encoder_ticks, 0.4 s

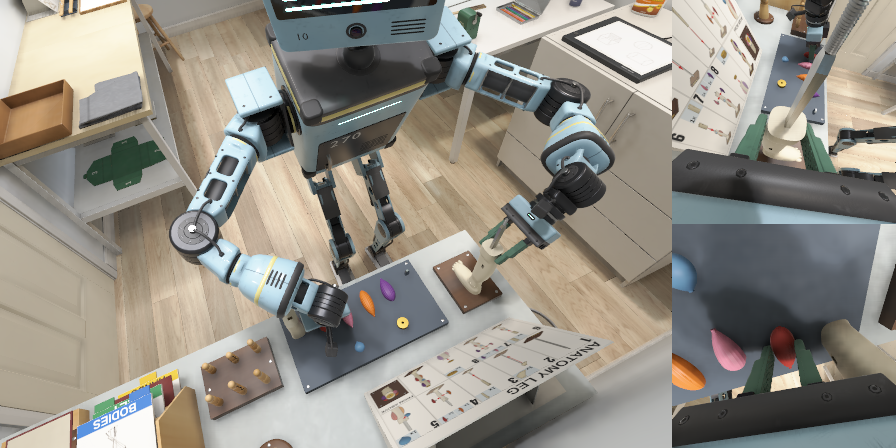R joints 110 47 -103 94 -89 86 48, 472 -300 17, -26 -10 -96, 0 -99 10, 28. L joints 102 44 -71 91 -64 64 -52, 558 109 193, 0 -76 -65, -100 0 0, 44. Torso joints 394. Base. Camera 815 -303 907, -56 14 -82, 39 91 -11
3305,2583,872,3113,1035,3031,2589,28,3207,2543,1239,3080,1316,2774,1460,44,394,0,0,2048

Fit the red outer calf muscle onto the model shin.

3329,2597,889,3149,1042,3046,2594,0,3208,2542,1238,3078,1317,2777,1463,59,394,0,0,2048
